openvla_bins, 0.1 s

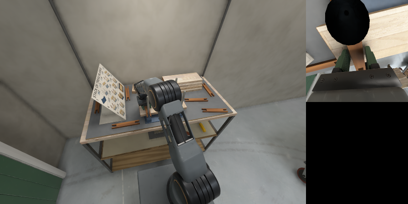R -47 33 851, 16 67 73, 96 -26 2, 42. Base. Head -12 46. Camera 727, 0 -70 -72

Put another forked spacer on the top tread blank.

128 124 123 128 128 128 114 128 128 128 128 128
